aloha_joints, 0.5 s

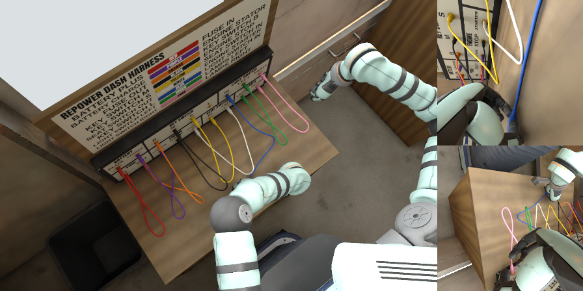R joints 45 74 -14 105 119 -105 -54, 520 -363 164, 57 -31 -76, -22 84 -50, 10, tips 14 23 90, 15 56 92, 6 36 62. L joints 112 -1 -114 82 133 -125 163, 399 3 2, -22 56 -80, -89 -46 -8, 2, tips 14 -28 90, 15 -48 92, 6 -36 62. Torso joints 208. Base. Camera 302 155 1075, 25 -18 -95, -59 -81 0
[1.950, -0.021, -1.983, 1.437, 2.328, -2.175, 2.844, 0.02, 0.014, -0.028, 0.090, 0.015, -0.048, 0.092, 0.006, -0.036, 0.062, 0.781, 1.287, -0.251, 1.831, 2.076, -1.839, -0.935, 0.13, 0.014, 0.023, 0.090, 0.015, 0.056, 0.092, 0.006, 0.036, 0.062, 0.208, 0.000, 0.000, 0.000]

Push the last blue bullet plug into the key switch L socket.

[1.947, -0.024, -1.986, 1.437, 2.328, -2.174, 2.845, 0.00, 0.016, -0.034, 0.087, 0.017, -0.040, 0.088, 0.006, -0.036, 0.057, 0.782, 1.288, -0.250, 1.829, 2.078, -1.840, -0.936, 0.13, 0.015, 0.023, 0.090, 0.015, 0.056, 0.092, 0.006, 0.036, 0.062, 0.208, 0.000, 0.000, 0.000]
